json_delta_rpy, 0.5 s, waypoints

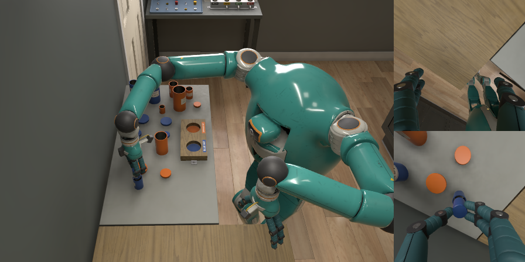R 570 -213 108, 0 2 -100, -1 100 2, 18, tips 0 -19 145, 12 17 146, -12 16 146. L 420 254 228, 0 0 -100, 0 -100 0, 126, tips 0 75 145, 12 -74 147, -12 -74 147. Base. Camera 877 561 1119, -42 -56 -71, -81 59 1

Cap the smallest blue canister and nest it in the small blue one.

{"right": {"position": {"x": -1.7, "y": 1.3, "z": -19.9}, "rotation": {"roll": 0.2, "pitch": 0.3, "yaw": 0.0}, "grip": 0.03, "thumb": {"thumb_x": 0.0, "thumb_y": 13.7, "thumb_z": -5.1}, "index": {"index_x": 0.0, "index_y": -11.6, "index_z": -4.1}, "middle": {"middle_x": 0.0, "middle_y": -10.5, "middle_z": -3.9}}, "left": {"position": {"x": 0.1, "y": 0.2, "z": -0.3}}, "base": {"forward": 0.0, "left": -0.1, "turn_left": 0.0}}
